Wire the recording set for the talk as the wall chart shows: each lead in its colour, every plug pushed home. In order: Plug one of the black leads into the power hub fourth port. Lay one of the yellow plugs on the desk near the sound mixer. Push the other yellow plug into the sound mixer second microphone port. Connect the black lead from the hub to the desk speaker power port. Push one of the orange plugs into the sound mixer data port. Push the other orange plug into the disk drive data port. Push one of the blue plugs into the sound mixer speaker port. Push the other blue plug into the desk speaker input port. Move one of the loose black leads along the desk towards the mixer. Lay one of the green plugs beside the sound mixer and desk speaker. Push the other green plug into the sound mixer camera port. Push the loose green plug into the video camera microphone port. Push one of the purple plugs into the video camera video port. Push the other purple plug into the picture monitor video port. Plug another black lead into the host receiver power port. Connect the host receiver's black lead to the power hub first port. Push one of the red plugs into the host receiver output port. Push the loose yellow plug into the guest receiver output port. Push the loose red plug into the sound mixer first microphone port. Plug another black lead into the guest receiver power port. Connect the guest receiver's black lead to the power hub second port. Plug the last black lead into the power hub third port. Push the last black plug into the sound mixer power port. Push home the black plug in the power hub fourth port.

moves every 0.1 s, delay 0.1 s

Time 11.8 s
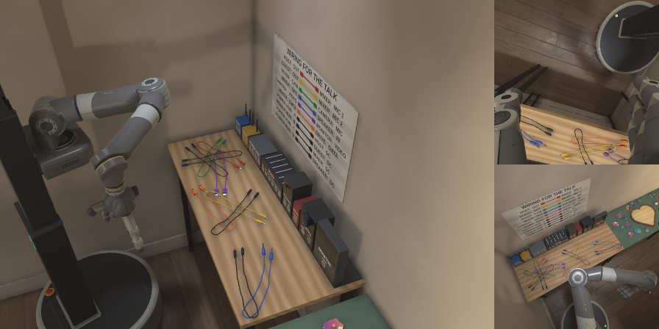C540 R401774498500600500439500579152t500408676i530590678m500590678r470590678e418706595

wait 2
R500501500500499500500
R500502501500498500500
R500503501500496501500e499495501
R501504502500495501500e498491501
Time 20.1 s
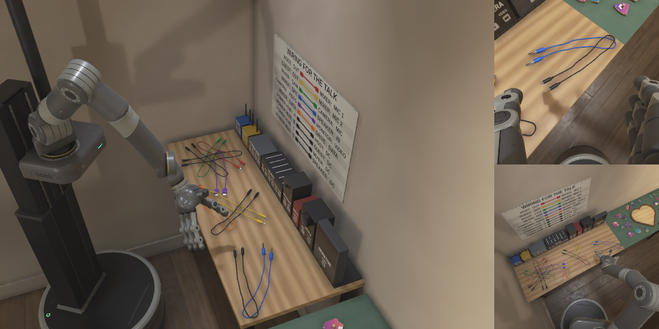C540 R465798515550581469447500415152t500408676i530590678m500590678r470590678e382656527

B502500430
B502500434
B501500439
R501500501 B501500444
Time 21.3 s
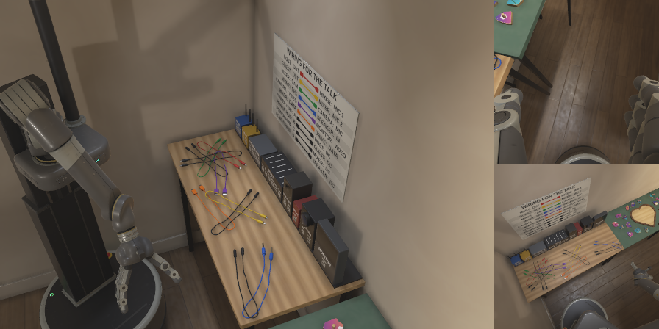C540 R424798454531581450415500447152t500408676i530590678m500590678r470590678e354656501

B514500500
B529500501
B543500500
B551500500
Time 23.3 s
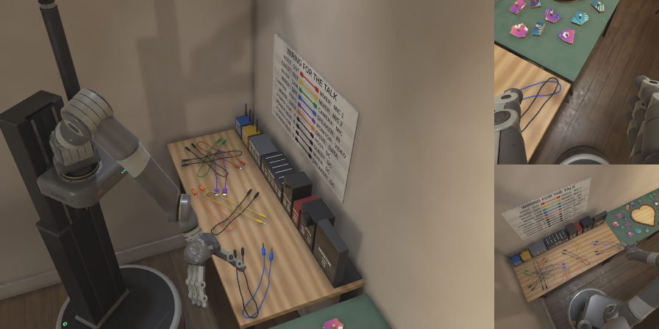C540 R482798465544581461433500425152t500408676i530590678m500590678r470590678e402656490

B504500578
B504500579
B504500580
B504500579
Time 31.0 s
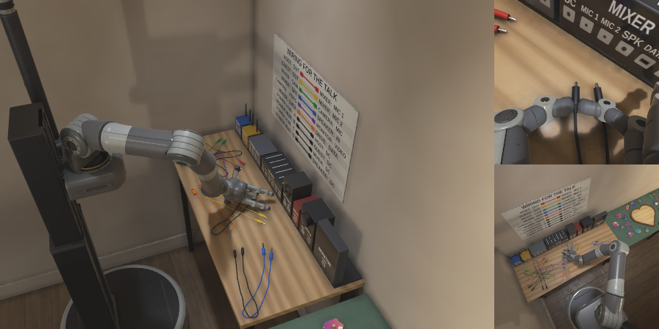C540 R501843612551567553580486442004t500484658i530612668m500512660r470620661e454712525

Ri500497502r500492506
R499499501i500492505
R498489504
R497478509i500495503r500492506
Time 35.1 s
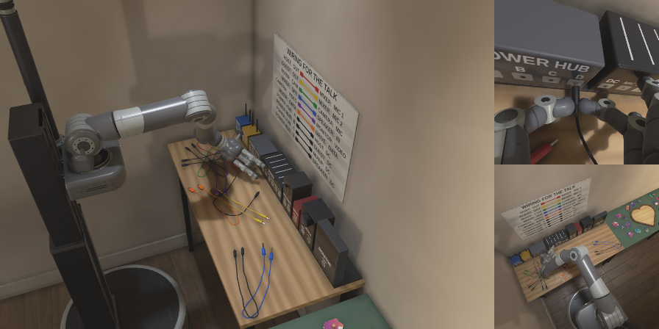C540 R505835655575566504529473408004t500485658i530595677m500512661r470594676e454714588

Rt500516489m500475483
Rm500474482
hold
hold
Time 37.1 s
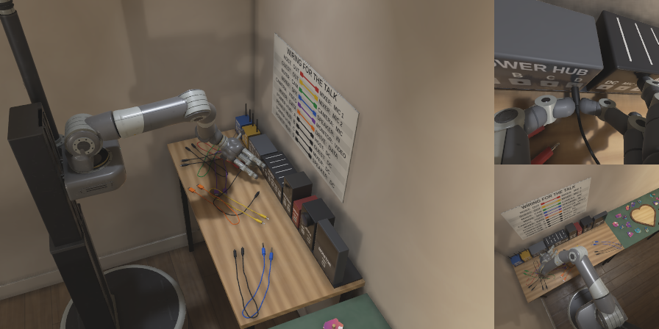C540 R506835655575566500525473407004t500486657i530594677m500513661r470594676e453715590

R507499502
R503499501
Rt500515491m500473480
R503499501
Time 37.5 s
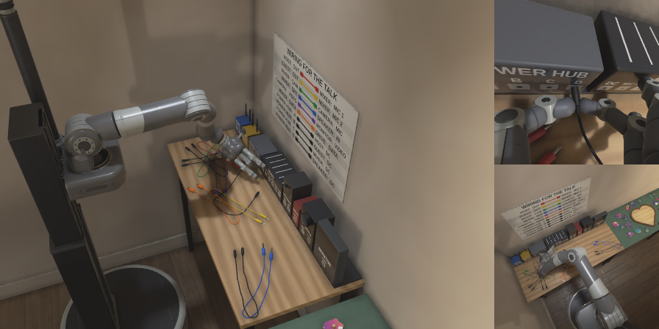C540 R507835656575567498522473406004t500486657i530595676m500513661r470594676e453715591

hold
hold
R501499500
R500500499500500500500t500511494m500478486
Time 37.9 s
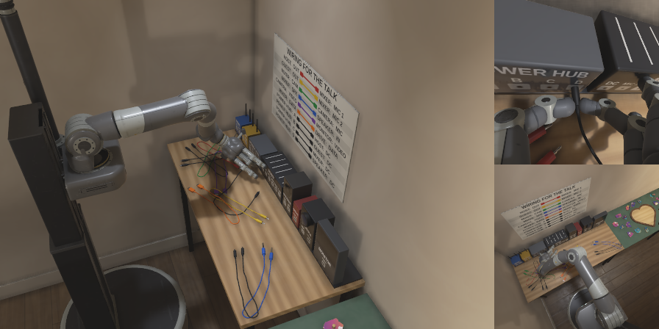C540 R507835656575567498522473406004t500486657i530595676m500513661r470594676e453715591

R500500499t500504498i500499500m500492496
Rt500499500i500501500m500501500
Rt500498500i500501500m500503500
Rt500496499m500504500
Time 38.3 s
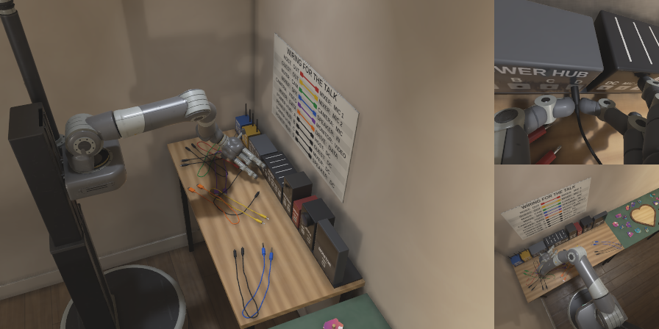C540 R507835656575567498522473406005t500485657i530596676m500513661r470594676e453715591

Rt500495499i500499500m500505500
Rt500496500i500507496m500504499r500514493
Rt500498501i500518489r500517491
Ri500521487m500501499r500517490
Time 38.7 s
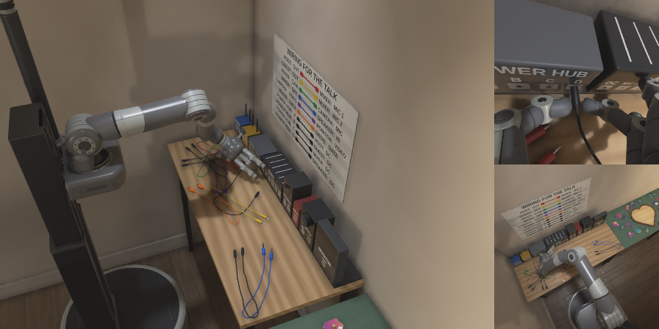C540 R507835656575567498522473406014t500481657i530597675m500517661r470597675e453715591

Ri500519487r500516489
Ri500512491r500513490
Ri500508494r500510492
hold
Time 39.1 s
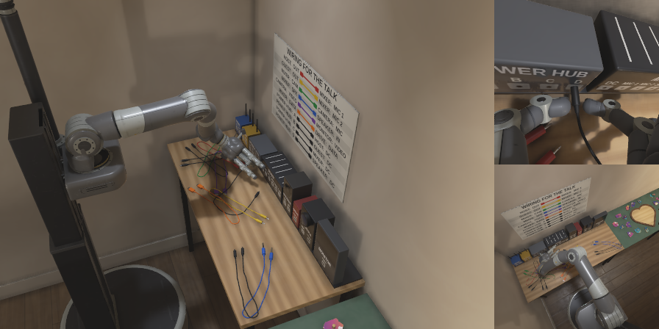C540 R507835656575567498522473406015t500480657i530620661m500518660r470619662e453715591

Ri500502498
hold
R500498499
R498491494500501500500e502495494
R496483487500503500500
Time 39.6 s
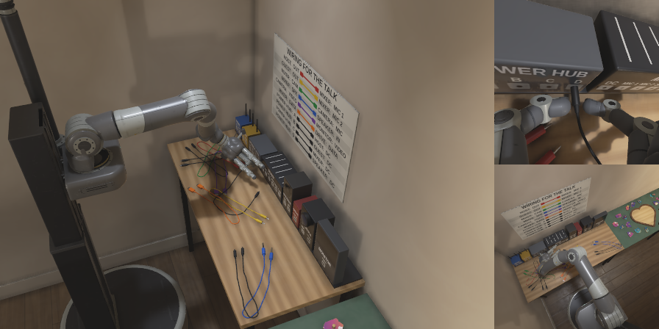C540 R507834655575567498522473406015t500480658i530624657m500518660r470624657e453715591

R495481474502508500500
R495483461502514500500m500499499
R497488453502517501500t500502499i500499501m500496498r500499501e503484481
R499492449503518501500t500500501i500501500m500499500r500501499
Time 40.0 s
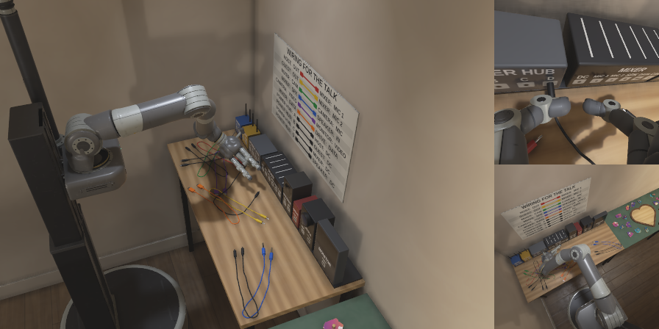C540 R505827644574567491511475404015t500480658i530624657m500518660r470624657e454707585

R500496447503519501500t500503499i500498502m500495498r500498502
R501499447503519500500t500506497i500493506m500491496r500493506e502491481
R502502448503518500500t500501500i500501499m500501501r500501499e503495479
R503504446502518500500t500499501e503497479
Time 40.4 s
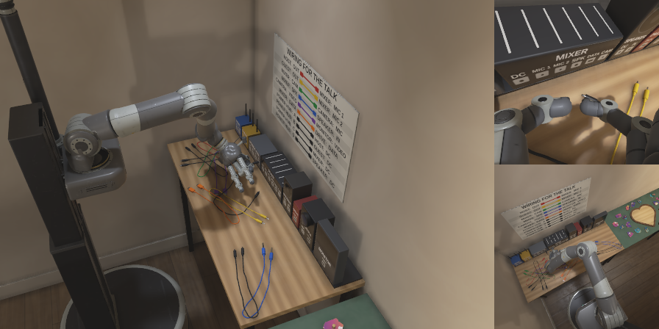C540 R505824621569568475484481403007t500482657i530620661m500513658r470622659e455701575

R505505447502518500500i500505496r500504496e503499478
R505508449503518500500i500504496e502500480
R506511453503517499500i500502498e502503483
R506512458502515499500e503508483
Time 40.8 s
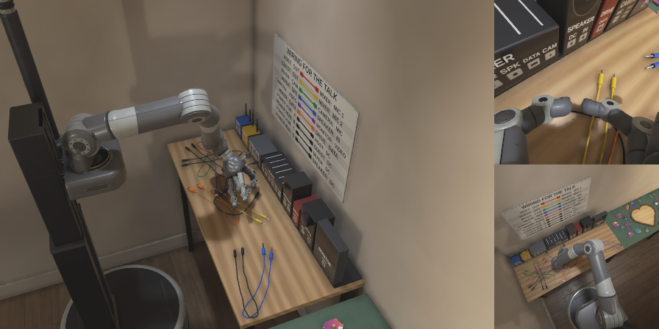C540 R506827597560570461459485410011t500482658i530623658m500516660r470624657e456700565

R507514469501510500500
R506514479500505500500
R503509490
hold
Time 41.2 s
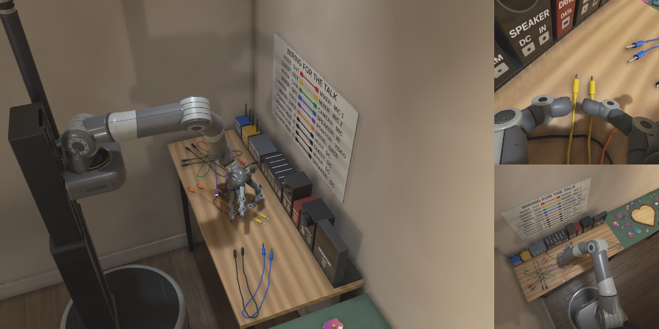C540 R509833583554570453445487418012t500482658i530625657m500516660r470624657e458704560

R500500500500500500500
hold
R501501499
R508505494
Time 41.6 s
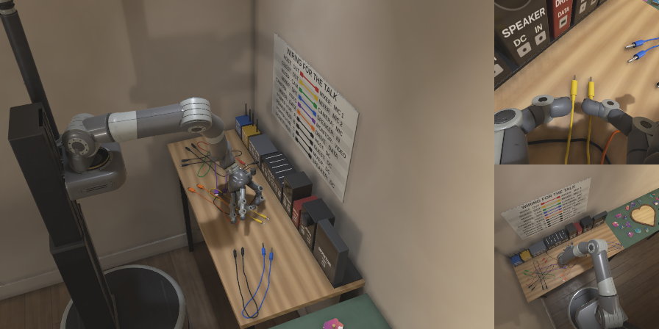C540 R509834582554570453444487418012t500482658i530625657m500516660r470624657e458704559

R515510489
R515515489501501500500
R512516492e502515493
R506514496e502515496
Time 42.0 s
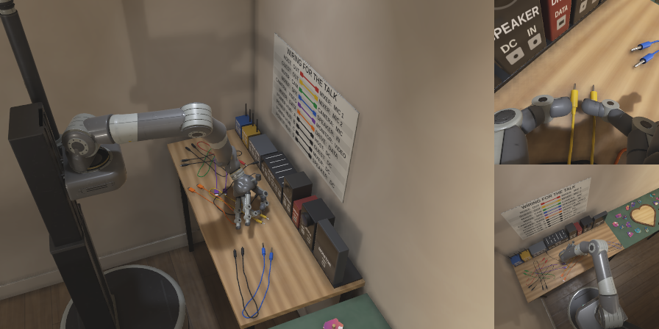C540 R516840578553570453444488418012t500482658i530625657m500516660r470624657e459710557

R502510499
R500506500
R500503500
hold
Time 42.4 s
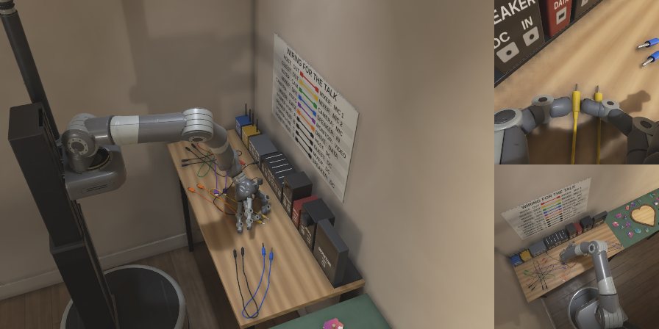C540 R516843577553570453444488418011t500482658i530625657m500516660r470624657e459713557

hold
Rt500505500m500496500
hold
Rt500505500m500496501
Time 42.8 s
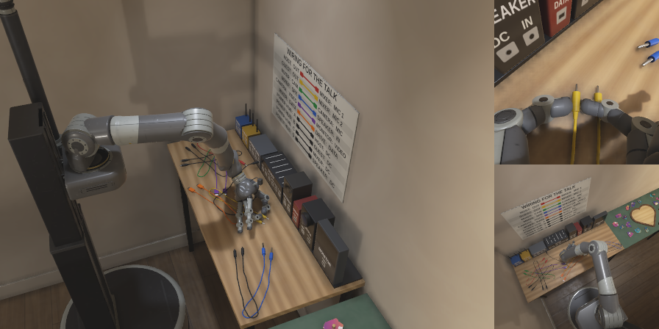C540 R516843577553570453444488418008t500484658i530625657m500514659r470624657e459713557

Rt500504500m500496501
Rt500504497i500497502m500492496r500497503
Rt500510493i500493506m500482489r500495505
Rt500515489i500493506m500475482r500493506
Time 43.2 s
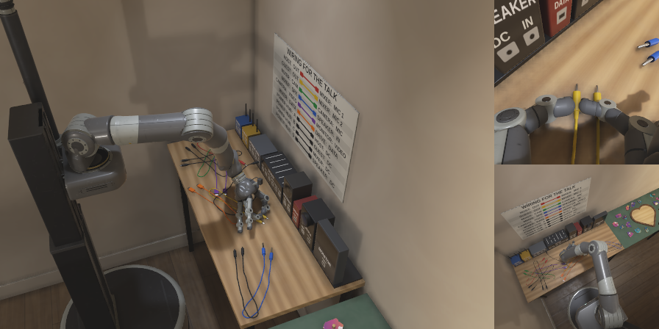C540 R516843577553570453444488418004t500485658i530623659m500513660r470623658e459713557

R500502500i500492506r500492506
Rt500517488i500492506m500474482r500492506
Ri500492506r500492506
Ri500492505
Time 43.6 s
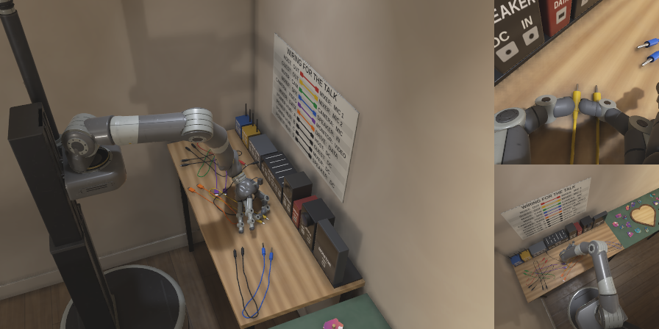C540 R516843577553570453444487418004t500485659i530613666m500513660r470620661e459713557

Ri500492505r500492506
Ri500492505
R500495500i500492505
R500483500
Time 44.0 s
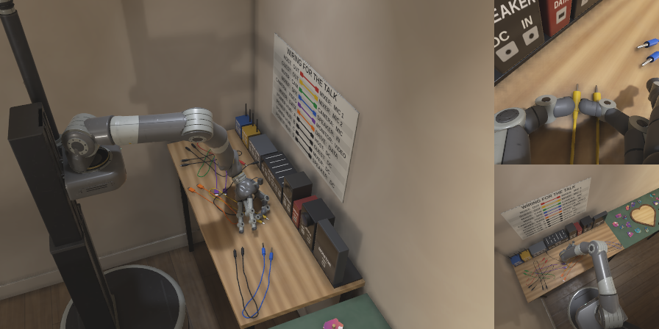C540 R516842577552571452444487418004t500485659i530604672m500513660r470618662e459713557

R500467499501499499500r500492505e496472491
R497453498500497499500t500514490i500498501m500478486r500492505e492459486
R494446495500494500500t500511493i500498501m500483490r500492505e487450481
R490443492500490500500t500513492m500481489r500492505e481444475
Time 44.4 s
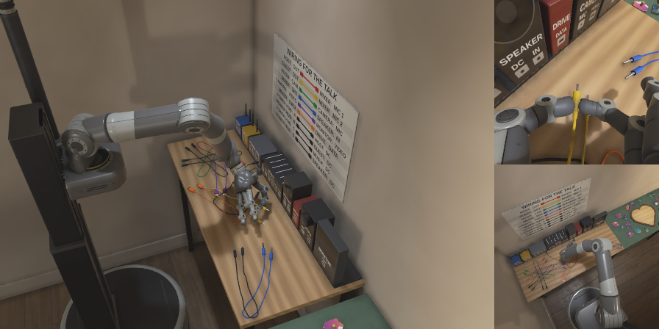C540 R515826577555570455447488416004t500485659i530599675m500512660r470607670e457701554

R485442491500487500500t500514490i500499500m500479486r500492505e475442472
R482442495500485500500t500516489m500476484r500492504e470444474
R481443502500484500500t500517488m500474482e465445477
R481444508499482500500i500498500e460447481
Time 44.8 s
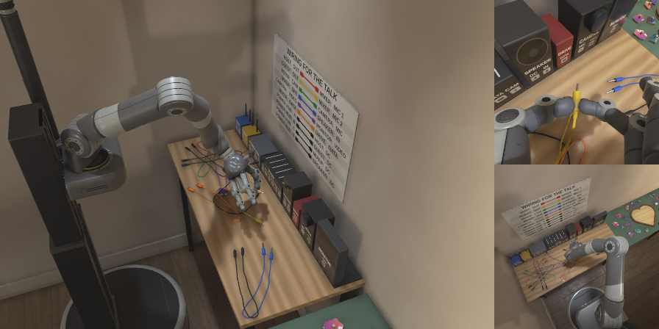C540 R508797575564570470469489406004t500485659i530597675m500512660r470597676e442670540

R480449517499480500500r500497501e459452486
R479456527500480500500i500498501e463460492
R481477537500479500500e480480497
R486506545500479501500e506507499
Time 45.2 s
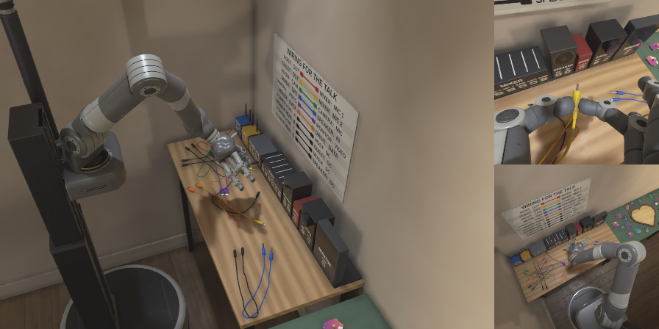C540 R500780584571570488495488401004t500485659i530595676m500512660r470594676e429655536

R492529547500479501500e526529498
R495540543501479500500e534541497
R496543540501479500500e534546496
R498544540501480500500e533550498
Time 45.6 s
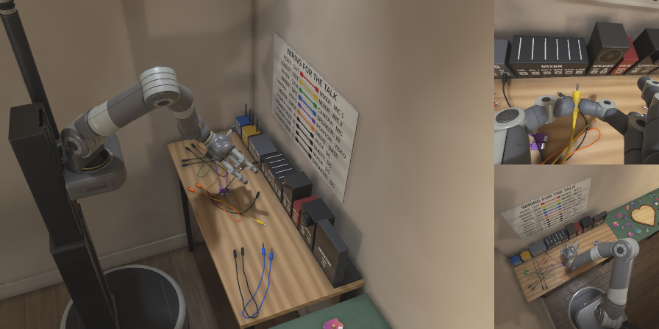C540 R496793604570570510526488404004t500485659i530595676m500512660r470594676e437664536

R501546541501481500500e530551503
R504546541501483500500e526550508
R506545539501485500500e522549510
R509547535501486500500
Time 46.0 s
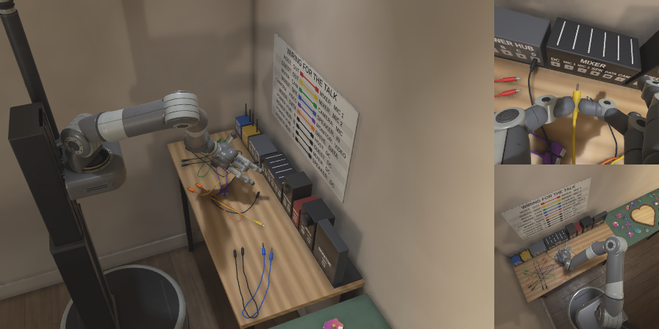C540 R497813623565570528550488415004t500485659i530595677m500512660r470594676e451686538

R510549527501490500500
R506551516500495500500
R502546506500498500500
R500536501
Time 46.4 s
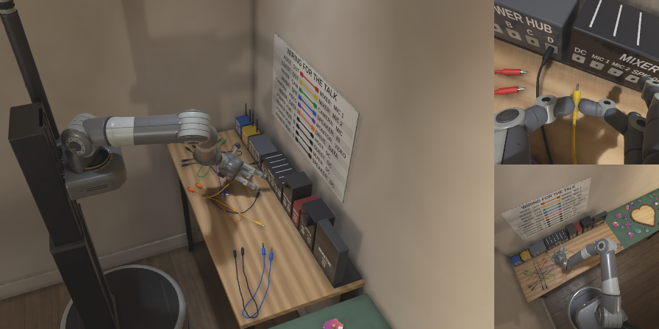C540 R500834633561571536561488421004t500485659i530595677m500512660r470594676e458707545

R500523499t500509494m500486492
R497519498t500500499m500499500
R497515497t500498500m500501500r500494503
R497512495t500497500m500503500r500490505
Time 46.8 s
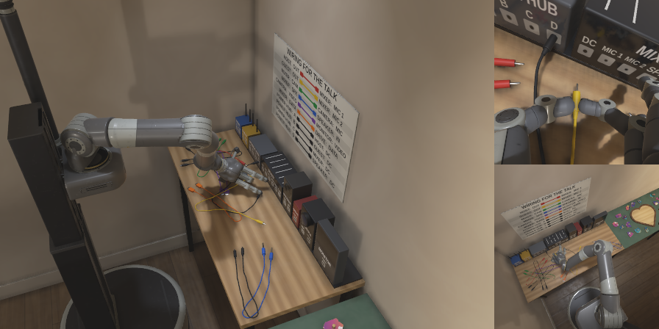C540 R500839634564569534562481424005t500485658i530595677m500512660r470604671e459714549

Rt500495501m500504500
R498511496t500493500i500509496m500506500r500499501
Rt500495500i500517491r500510495
Rt500498499i500521487r500509494
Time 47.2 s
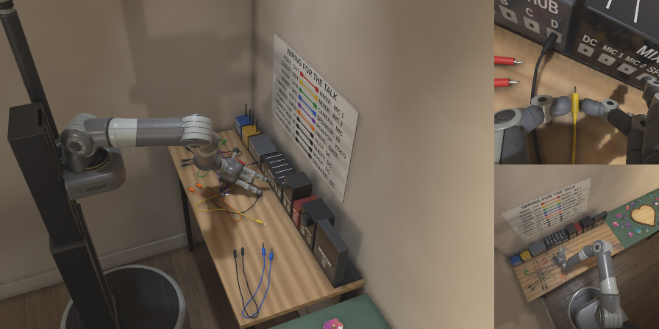C540 R500840634563569534562481424014t500480659i530600675m500517660r470606670e459714549

Ri500518487r500512491
Ri500512491r500511491
R499502501504501502500i500508493r500510492
Ri500505496r500509491
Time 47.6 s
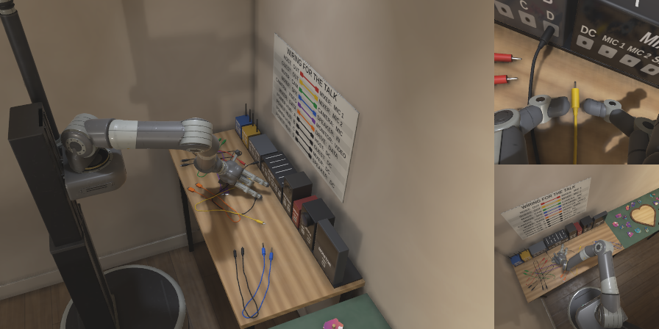C540 R500842633561570536561486422017t500479658i530621660m500519660r470624658e459716547

Rr500501499
Rr500498501
Rr500498502
Rr500498501
